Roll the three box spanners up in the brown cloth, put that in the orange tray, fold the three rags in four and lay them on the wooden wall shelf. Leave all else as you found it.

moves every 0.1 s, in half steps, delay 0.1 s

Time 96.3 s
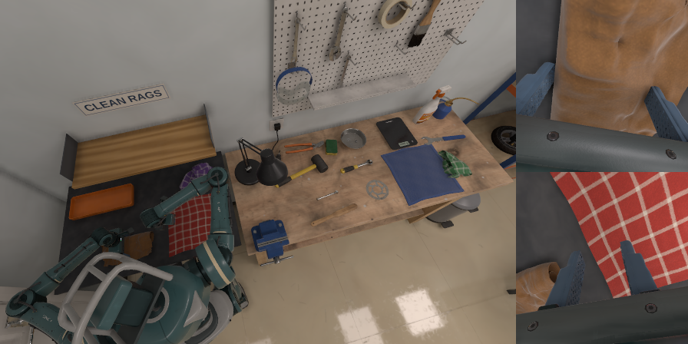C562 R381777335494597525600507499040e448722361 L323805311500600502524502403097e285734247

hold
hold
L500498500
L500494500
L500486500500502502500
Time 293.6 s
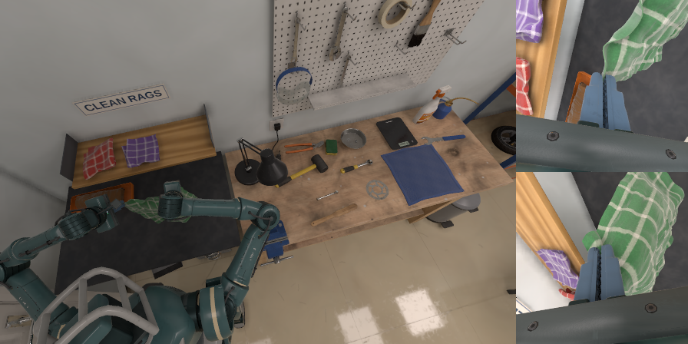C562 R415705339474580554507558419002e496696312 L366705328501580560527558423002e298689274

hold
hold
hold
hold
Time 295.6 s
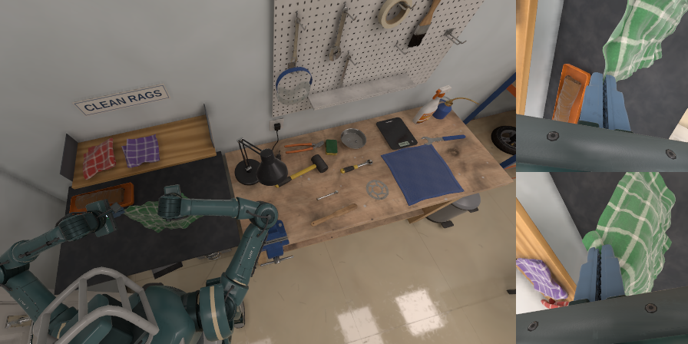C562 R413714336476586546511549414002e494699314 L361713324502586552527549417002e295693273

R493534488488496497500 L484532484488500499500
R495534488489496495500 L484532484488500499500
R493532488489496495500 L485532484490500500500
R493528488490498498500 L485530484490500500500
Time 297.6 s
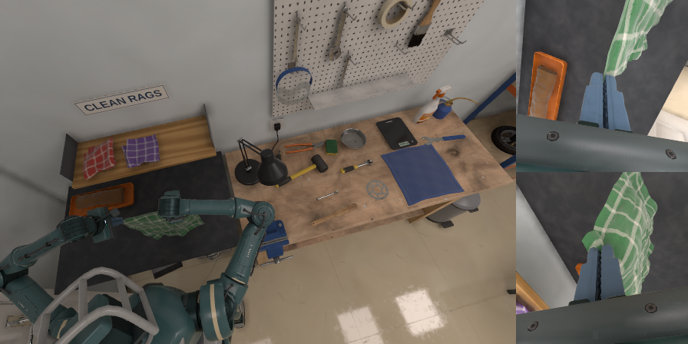C562 R411725332478592533517537409002e492704316 L356725318504592539528537411002e289700269

hold
hold
L500500498
R501506496498500500500 L501504494498502500500
R500512490494500499500 L500512490494502499500
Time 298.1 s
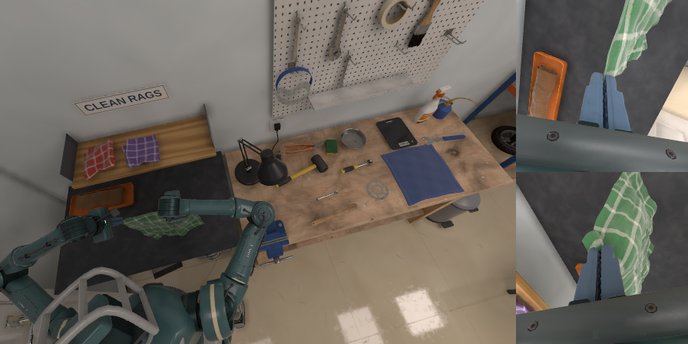C562 R411725332478592533517537409002e492704316 L356725318504592539528537411002e289700269

R502522482490500498500 L500522482490502498500
R502532476489498495500 L500532475486502497500
R501538478487498495500 L499536479486502497500
R500538485488498497500 L500538485488502497500
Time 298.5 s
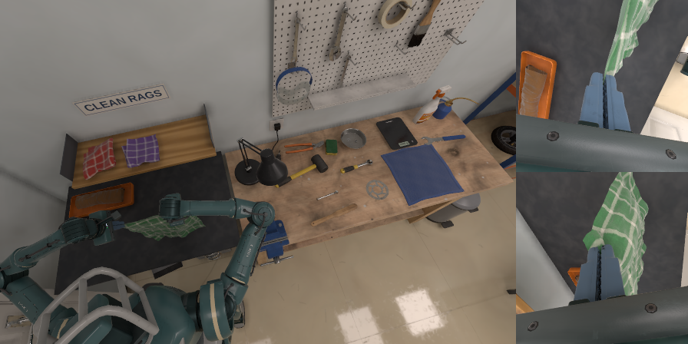C562 R411731328480595526519530406002e492707317 L356730314506595532527529408002e287704268

R498538500492498498500 L499538498492502498500e495514497
R497538512496500499500 L498538510494500500500e494512499
R495536519 L493538519
R494536525 L493536527500500500500
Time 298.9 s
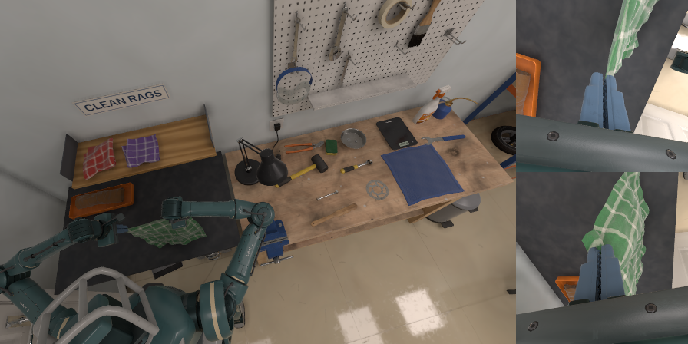C562 R411739328481596521520525405002e492711318 L355739314507596526526524407002e286707268

R492534531 L492534531502500500500
R492532533502500500500 L490532531504500501500
R492528533504500501500 L490530532
R492528533504500501500 L491528535503500503500
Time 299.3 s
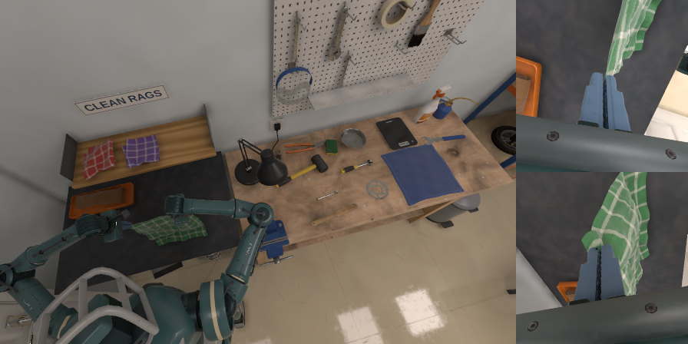C562 R409746334482596522520525405002e491714318 L354745320507596528526525407002e286710269

R491528535504500499500 L491528535503500503500
R491528537504500499500 L491528535504500501500
R491528537504502501500 L491528535504500501500
R491528535504502501500 L491528535505500503500
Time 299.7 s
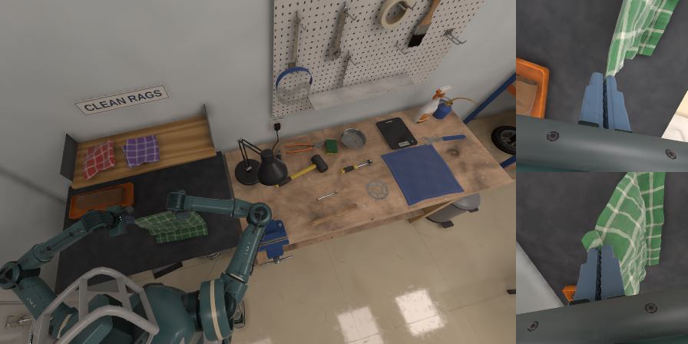C562 R407752342482595525520528406002e490717319 L352752328506595530526528408002e287714271

R491528535504500501500 L491528535
R491526535506500501500 L489528534504500501500
R491528535 L489528534504500501500
R491528535504500499500 L491528535503498503500
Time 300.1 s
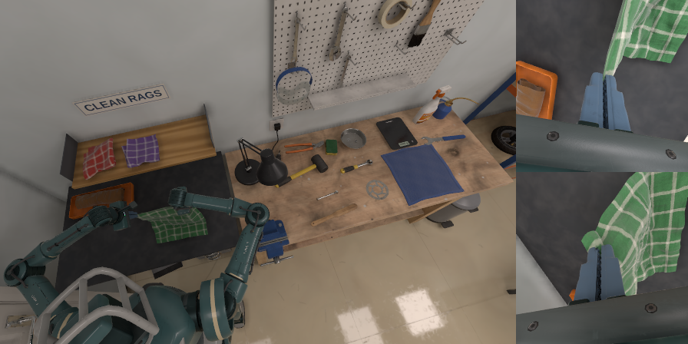C562 R406758350481594528519531407002e488721320 L350758336504594533526531408002e288717272

R493528537506500500500 L491528537505498503500
R491528535506500501500 L491530535506500501500e506506508
R492530533506502501500 L492530533506500501500
R491528535506502501500 L489528534505500503500
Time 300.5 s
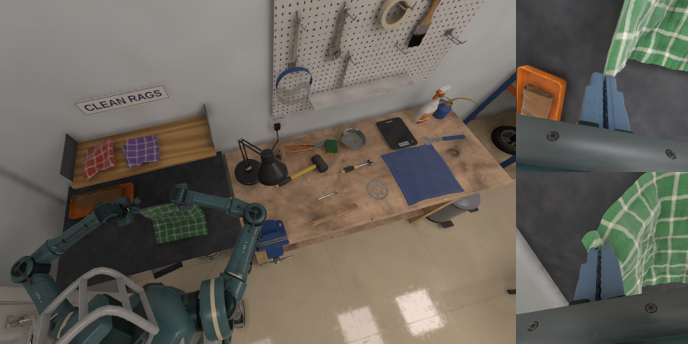C562 R404765357481593531519534408002e485724320 L348764344503593536526534410002e290719275

R491528535506500501500 L491528535505500503500
R491530535506500500500 L491530535506500501500
R491528535506502500500 L491530535506500501500
R491528535506502501500 L490528532505500503500
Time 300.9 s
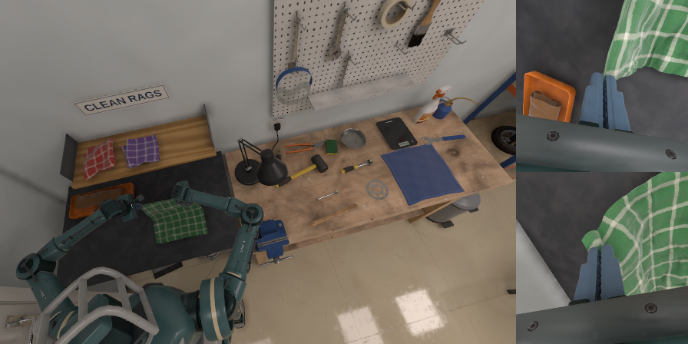C562 R402771365481592535518538409002e482727321 L346771352501592540526538411002e292722277

R491530535506500501500 L490528532505498503500
R493530535506500501500 L491528535506498501500
R492530533504500501500 L492532533504500501500
R492530531504500499500 L490532531503500503500
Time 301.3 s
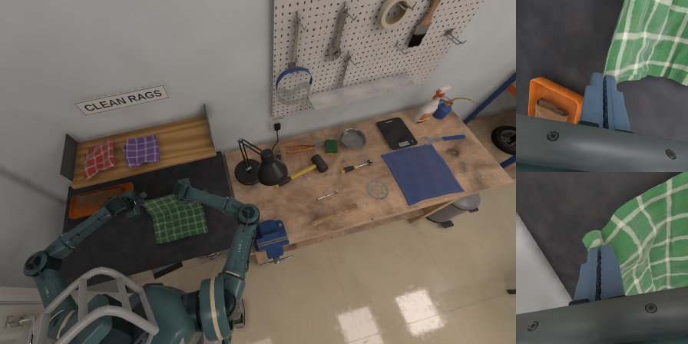C562 R400778373481590539517542411002e479730322 L344777359499590543526542413002e295725279

R493532529504500499500 L493534529503500503500
R493534527 L493534527
R495536528502502499500 L493536527501500502500
R493536527504502499500 L491536527501500502500
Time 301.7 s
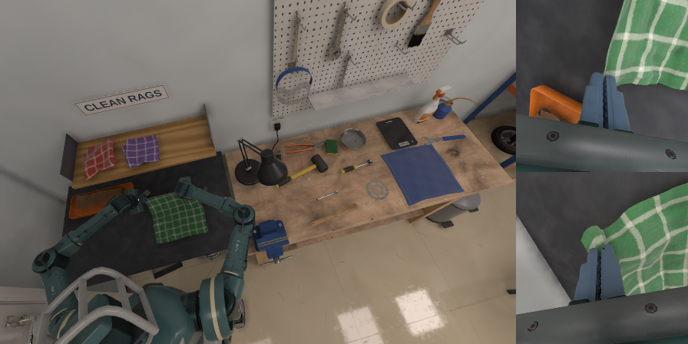C562 R398785380481589541518544412002e475733322 L343785366498589545525544414002e298729282

R493536527 L491536527503500503500
R493536527502500499500 L491536527503500503500
R496534526502500499500 L494536525501500504500
R494532523504500499500 L494530525501500504500
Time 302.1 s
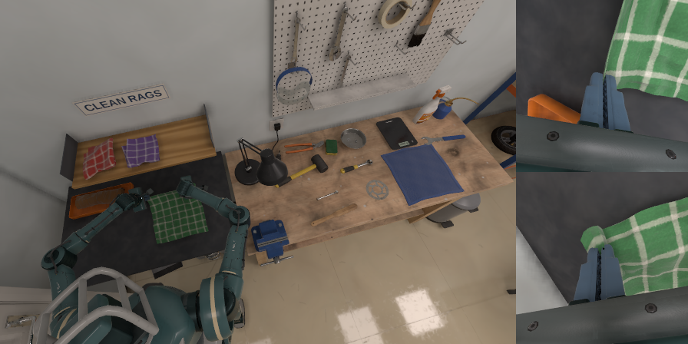C562 R397793386482589543517545413002e469736322 L341793372497589546525545414002e302733284

R495524519 L496522517
R497514514502500499522 L495514511502500500522
R498506508 L496506507
R499504506 L498504508502500500500
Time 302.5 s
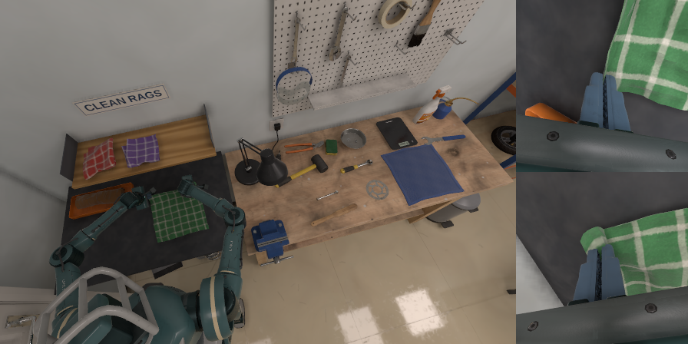C562 R396799390483588544518547414007e465739322 L340798376495588547524546415004e306736286

R498502510 L500502510
R497504514 L499504514
R496502517 L498504518e516496512
R495502519 L496502517
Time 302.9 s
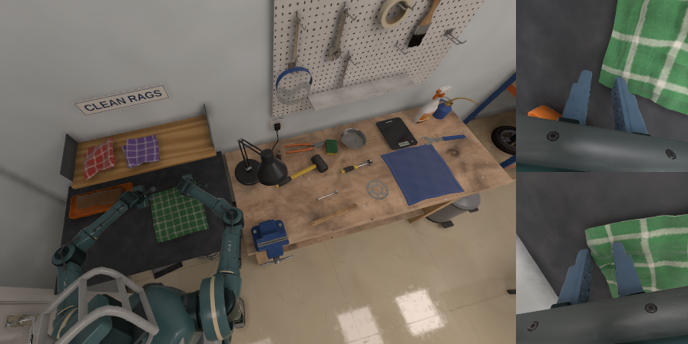C562 R395799392483588545518547414024e463739322 L340799378495588547524547415024e307736287

R495498519 L493496519
R496494516 L496492517
R498484508502500500500 L498486510502500500500
R500476498 L500478498
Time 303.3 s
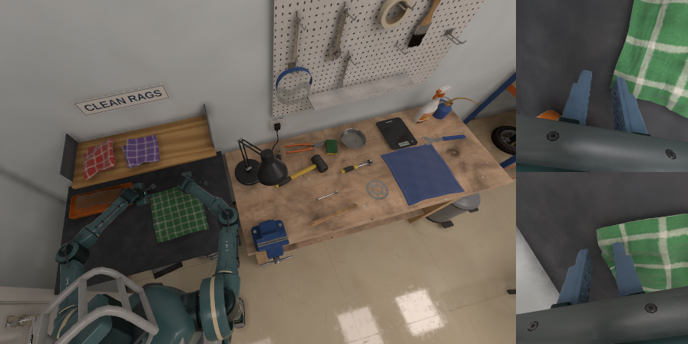C562 R394799396483588545518547414024e458739322 L339798382495588547524547415024e310736289

R504468483 L504466483
R508462467499500498500 L508460467498500501500
R514462452493500496500 L512462451492500500500
R516466442487500495536 L513466441486500499536
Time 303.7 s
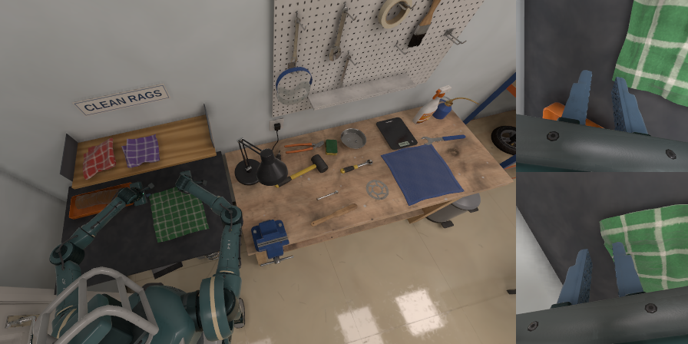C562 R395792393483588545518547414024e463736323 L340792379494588547523547415024e306733287

R516474436483498494500 L514474437482500498500
R516480434481498493500 L516480434480500497500e479478486
R519488433481500495500 L517490430481502495500
R518496428479500495500 L518496428479500495500
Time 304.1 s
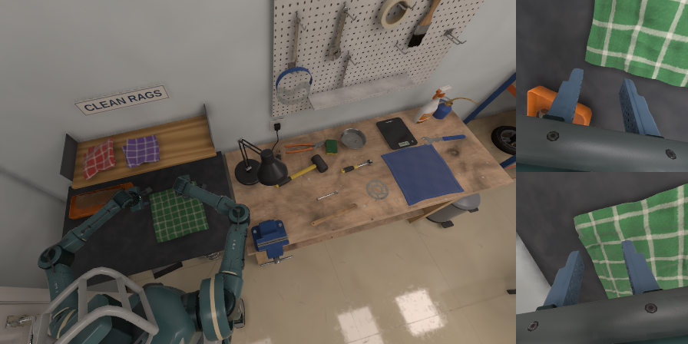C562 R399786379487593535521537409047e471732323 L343786365496593537524537410045e301728284

R518500428479498495500 L518500428479500495500
R516500434481498495500e521492497 L516500434481502495500
R512502451484500496500 L512502451484500496500
R508500469490500498500 L510500469490500498500
